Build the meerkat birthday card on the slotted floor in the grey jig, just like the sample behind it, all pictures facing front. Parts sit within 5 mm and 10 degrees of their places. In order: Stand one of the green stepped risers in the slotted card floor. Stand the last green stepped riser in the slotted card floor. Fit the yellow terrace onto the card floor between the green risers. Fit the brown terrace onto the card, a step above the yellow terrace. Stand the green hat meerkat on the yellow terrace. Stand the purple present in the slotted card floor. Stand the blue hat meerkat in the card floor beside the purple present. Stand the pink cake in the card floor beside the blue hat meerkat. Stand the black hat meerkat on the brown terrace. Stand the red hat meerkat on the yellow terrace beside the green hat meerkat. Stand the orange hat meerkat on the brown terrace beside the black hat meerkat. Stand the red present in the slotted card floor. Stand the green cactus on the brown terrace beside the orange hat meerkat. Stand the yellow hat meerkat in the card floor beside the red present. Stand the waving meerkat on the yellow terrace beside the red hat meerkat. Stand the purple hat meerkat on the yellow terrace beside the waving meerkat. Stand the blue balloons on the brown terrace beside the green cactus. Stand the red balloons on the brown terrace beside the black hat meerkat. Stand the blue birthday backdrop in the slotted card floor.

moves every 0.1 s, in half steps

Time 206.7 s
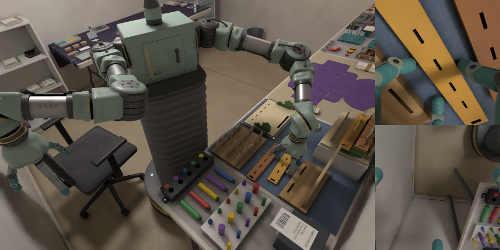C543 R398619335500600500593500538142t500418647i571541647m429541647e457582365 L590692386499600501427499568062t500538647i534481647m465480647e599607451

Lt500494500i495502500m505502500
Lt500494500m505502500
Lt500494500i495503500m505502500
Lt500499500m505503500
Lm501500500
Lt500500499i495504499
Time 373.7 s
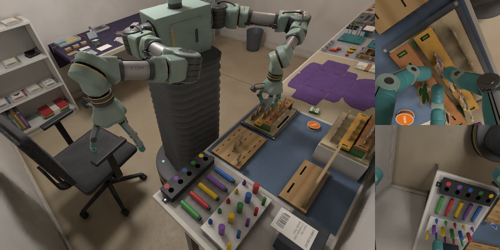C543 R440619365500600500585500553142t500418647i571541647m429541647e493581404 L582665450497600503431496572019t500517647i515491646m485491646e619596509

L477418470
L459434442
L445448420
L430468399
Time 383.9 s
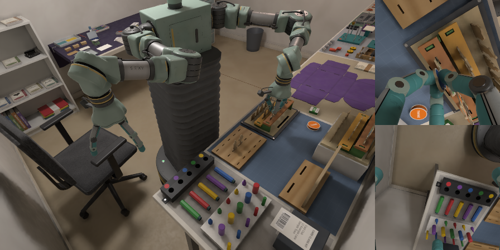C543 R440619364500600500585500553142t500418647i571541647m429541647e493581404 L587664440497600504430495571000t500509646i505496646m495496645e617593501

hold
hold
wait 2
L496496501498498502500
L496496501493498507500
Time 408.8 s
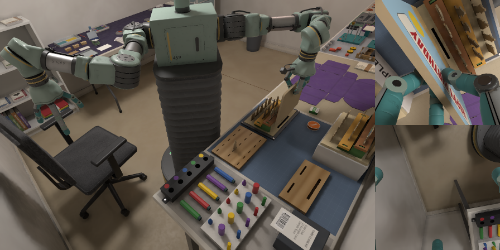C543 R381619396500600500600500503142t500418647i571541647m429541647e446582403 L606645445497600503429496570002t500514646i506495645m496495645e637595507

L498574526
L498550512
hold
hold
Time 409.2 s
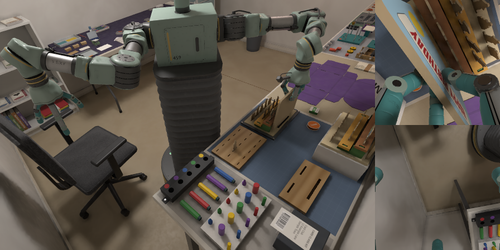C543 R381619395500600500600500503142t500418647i571541647m429541647e446582403 L606655448497600504429495570002t500514646i506495645m496495645e636596511

hold
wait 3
L498496500
L498496498
hold
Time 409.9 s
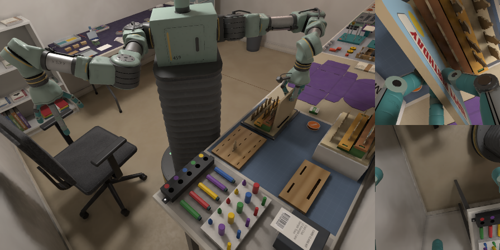C543 R381619395500600500600500503142t500418647i571541647m429541647e446582403 L606655448497600503429495570002t500514646i506495645m496495645e636596511

hold
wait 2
L501500504500498500500
L503504505
L503506505
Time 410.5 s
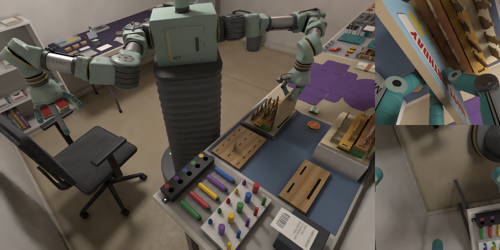C543 R381619395500600500600500503142t500418647i571541647m429541647e446582403 L607655448497600503428495570002t500514646i506495645m496495645e636596511

L501506504500498500500
L500504502
L498504502e501506496
L498504502
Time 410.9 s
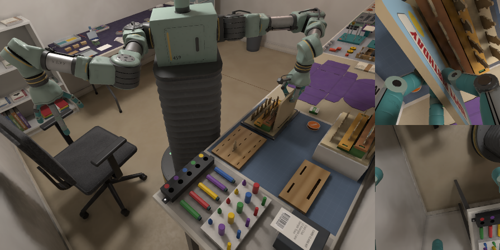C543 R381619395500600500600500503142t500418647i571541647m429541647e446582403 L607657448497600504428495569002t500514646i506495645m496495645e636596511

L498504502
L497506504
L497510504t500480489
L499516504
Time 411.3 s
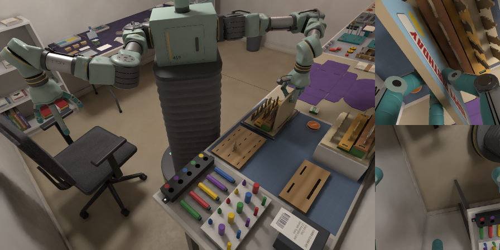C543 R381619396500600500600500503142t500418647i571541647m429541647e446582403 L607657448497600503428495569002t500514646i506495644m496495645e636597511

L499518504i479513483
L500496502
hold
hold
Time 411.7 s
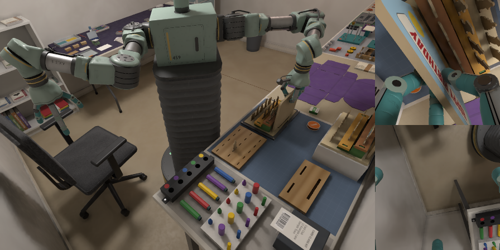C543 R381619396500600500600500503142t500418647i571541647m429541647e446582403 L607657448497600503428495569002t500514646i506495644m496495645e636597511

hold
hold
hold
L497492504
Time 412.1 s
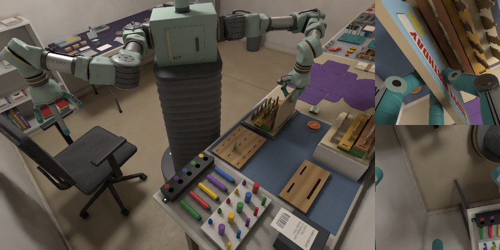C543 R381619396500600500600500503142t500418647i571541647m429541647e446582403 L607657448497600504428495569002t500514646i506495644m496495645e636597511

L497488504
L498488502
hold
L498494502
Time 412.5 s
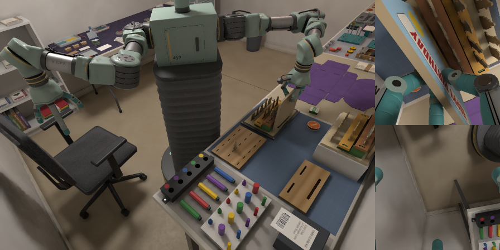C543 R381619395500600500600500503142t500418647i571541647m429541647e446582403 L607656448497600504428495569002t500514646i506495644m496495645e636597511

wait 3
L500498502
L500500502498500498500
L500504502
L498504502
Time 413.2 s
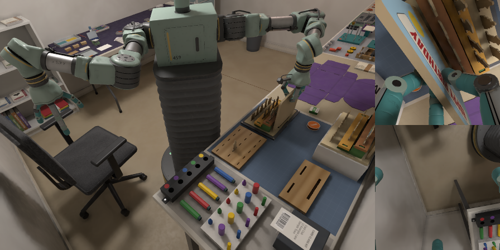C543 R381619395500600500600500503142t500418647i571541647m429541647e446582403 L607657448497600503428496569002t500514646i506495644m496495645e636597512

L498504502
L498504502
L497506504
L497510504
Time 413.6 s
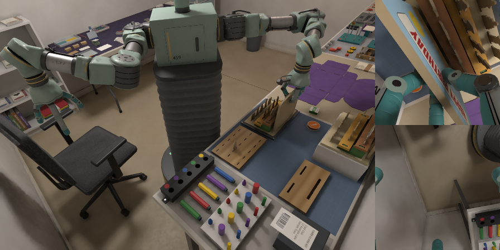C543 R381619395500600500600500503142t500418647i571541647m429541647e446582403 L607658448498600503428496569002t500514646i506495644m496495645e636597512

L497514504
L499516504
L500498502500500500500
L503494505
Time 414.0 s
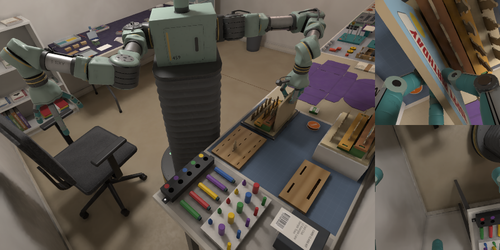C543 R380619396500600500600500503142t500418647i571541647m429541647e446582403 L607658448498600503428497569002t500514646i506495644m496495645e636596511

hold
hold
hold
hold
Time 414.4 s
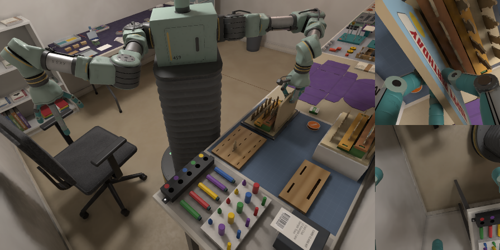C543 R381619395500600500600500503142t500418647i571541647m429541647e446582403 L607658448497600503428496569002t500514646i506495644m496495645e636596512

L497492504
L499488504
hold
hold
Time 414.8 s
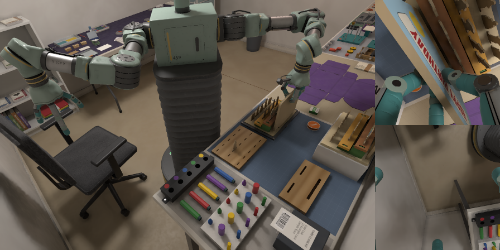C543 R381619395500600500600500503142t500418647i571541647m429541647e446582403 L607657448498600503428496569002t500514646i506495644m496495645e636596512

hold
hold
L498494502
L498492502
L498490502500498502500
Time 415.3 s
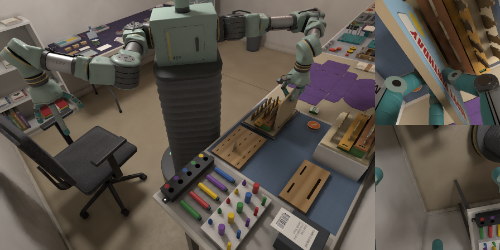C543 R381619395500600500600500503142t500418647i571541647m429541647e446582403 L607657448498600503428496569002t500514646i506495644m496495645e636596512

L498494502499498504500
L498498502497498504500
L498502502
L497502504
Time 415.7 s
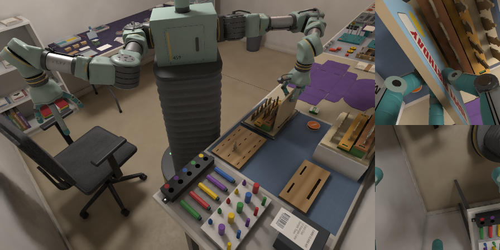C543 R381619395500600500600500503142t500418647i571541647m429541647e446582403 L607656448496600502427496569002t500514646i506495644m496495645e636597513

L497502504
L498502502
L498504502
L498506502
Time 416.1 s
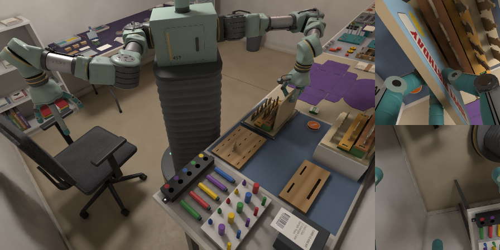C543 R381619395500600500600500503142t500418647i571541647m429541647e446582403 L607657448496600501427496569002t500514646i506495644m496495645e636597513

L500508502
L499512504
L499514504
hold
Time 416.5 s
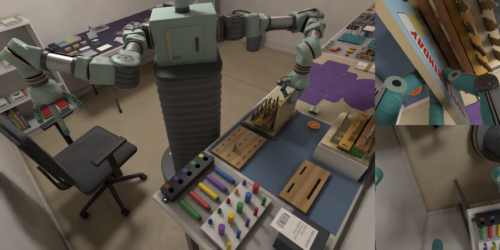C543 R381619395500600500600500503142t500418647i571541647m429541647e446582403 L607660448496600502427496569002t500514646i506495644m496495645e636597513

L498502502
hold
hold
L500496502
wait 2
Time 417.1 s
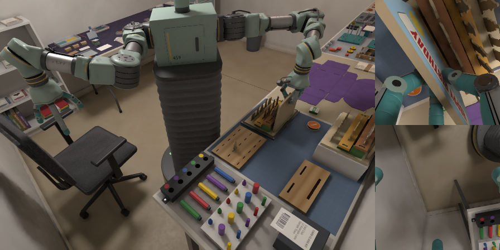C543 R381619395500600500600500503142t500418647i571541647m429541647e446582403 L607660448496600502427496569002t500514646i506495644m496495645e636597513

L498498502
Lt500483491i481511487m519513485
Lt500493496i492505495m508506494
L498500502t500501500i501500500m499500500
Lt500502500i502499500m498499500
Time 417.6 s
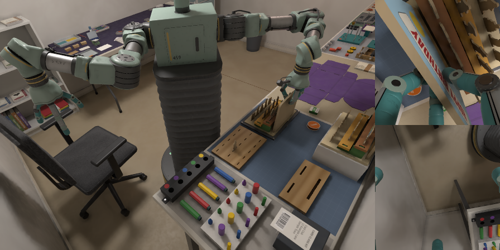C543 R381619396500600500600500503142t500418647i571541647m429541647e446582403 L607660448496600502427496569006t500516646i508495645m495494645e636597513

Lt500502500i504499500m497499500
Lt500503500i504498500m496498500
Lt500511500i511494501m485493501
Lt500519500i518490501m478489501
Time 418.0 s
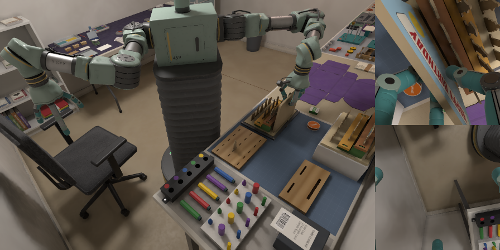C543 R381619395500600500600500503142t500418647i571541647m429541647e446582403 L607660448496600502427496569023t500524646i516491645m486490646e636597513

Lt500519500i520489501m478489501
Lt500510500i514492501
hold
hold
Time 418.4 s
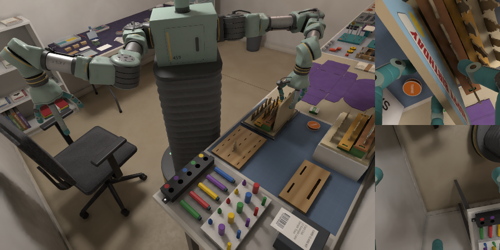C543 R381619395500600500600500503142t500418647i571541647m429541647e446582403 L607660448496600502427496569058t500538646i532482646m468481647e636597513

hold
hold
hold
hold
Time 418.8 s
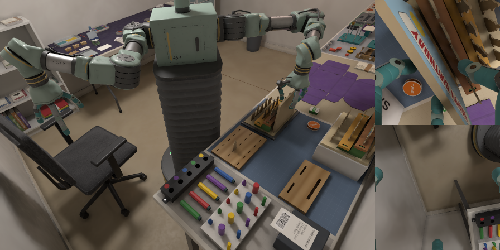C543 R381619395500600500600500503142t500418647i571541647m429541647e446582403 L607660448496600502427496569059t500538646i532481646m467481647e636597513

L500496502
hold
L500496500
L500486500
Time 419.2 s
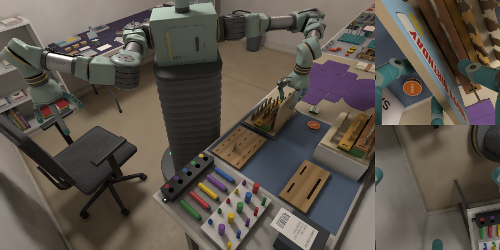C543 R381619396500600500600500503142t500418647i571541647m429541647e446582403 L607660448496600502427496569059t500538646i532481646m467481647e636597513

L500472500
L498446502
L497420504
L492404501
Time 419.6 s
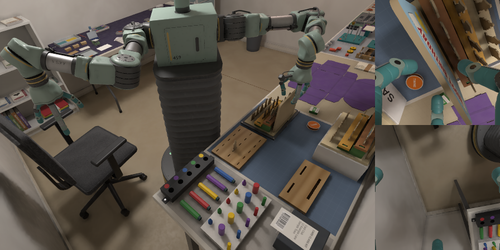C543 R381619395500600500600500503142t500418647i571541647m429541647e446582403 L608651448496600501427496568059t500538646i532481646m467481647e636596513

L486400498
L467402490500500498500
L448406481501500496500
L428414471499500496500
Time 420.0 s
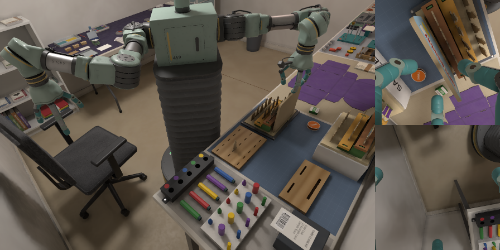C543 R381619396500600500600500503142t500418647i571541647m429541647e446582403 L602635446497600501427497569059t500538646i532481646m467481647e637592507

L414424467499500496500
L414444469499500496500
L425464473
L446490483
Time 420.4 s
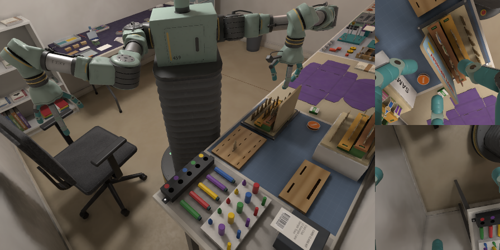C543 R381619395500600500600500503142t500418647i571541647m429541647e446582403 L589627440499600500427499568059t500538646i532481646m467481647e637586490

L467508490
L482514497500500500500
L492510501
hold
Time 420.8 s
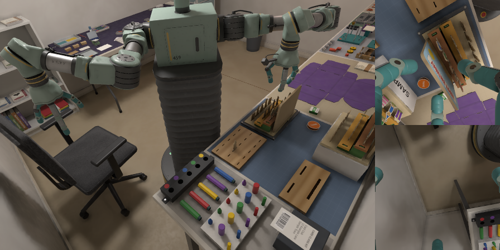C543 R381619396500600500600500503142t500418647i571541647m429541647e446582403 L586629439500600501427499569059t500538646i532481646m467481647e637585486

hold
hold
hold
hold
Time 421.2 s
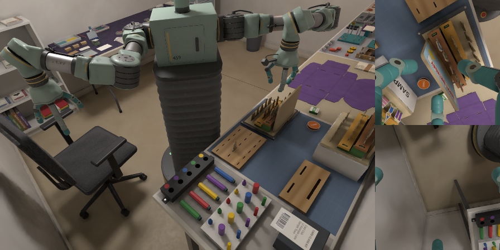C543 R381619395500600500600500503142t500418647i571541647m429541647e446582403 L586629439499600501427499569059t500538646i532481646m467481647e637585486

hold
hold
hold
hold
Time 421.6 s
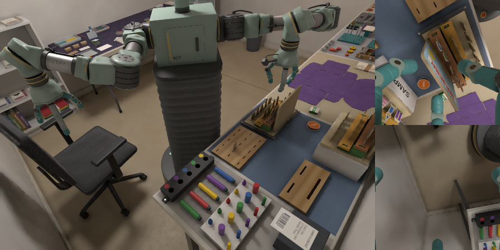C543 R381619395500600500600500503142t500418647i571541647m429541647e446582403 L586629439499600501427499569059t500538646i532481646m467481647e637585486

done
